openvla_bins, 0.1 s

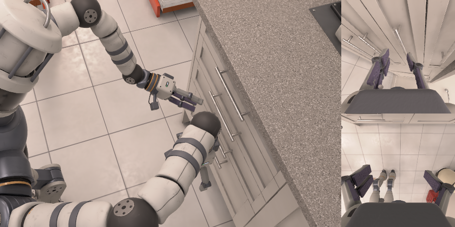R 61 140 1063, -6 48 87, 34 83 -43, 120. L 80 -37 1351, 88 40 26, 36 -21 -91, 44. Camera 1824, 6 -48 -87

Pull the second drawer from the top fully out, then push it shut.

128 128 128 128 128 128 255 130 130 129 121 133 114 94
